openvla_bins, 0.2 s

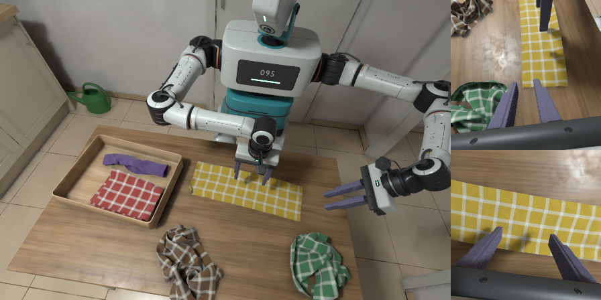R 89 101 820, -6 59 80, -97 -21 8, 89. L 319 157 705, -61 39 69, 17 -79 59, 30. Base. Camera 800, 6 -59 -80

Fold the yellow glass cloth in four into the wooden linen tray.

126 136 140 128 129 129 187 128 128 128 128 128 128 60 128 128 128
